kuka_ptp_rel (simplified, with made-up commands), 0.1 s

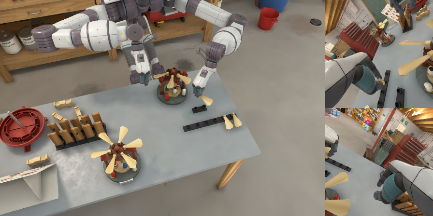R joints 150 57 -97 128 71 -90 85, 655 -204 272, 4 -1 -100, 96 -27 4, 7, tips 21 39 154, 23 78 155, 9 54 93. L joints 113 40 -66 100 78 -68 -3, 803 56 187, 14 3 -99, -53 85 -5, 0, tips 21 -45 153, 26 -71 155, 9 -54 79. Torso joints 324. Base. Camera 1475 -479 1299, -50 23 -83, 42 91 0

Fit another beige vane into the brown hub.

R: GRIP(6.8)
L: PTP_REL {A1 1.71, A2 -0.01, A3 0.08, A4 3.09, A5 -2.55, A6 -3.52, A7 8.07}
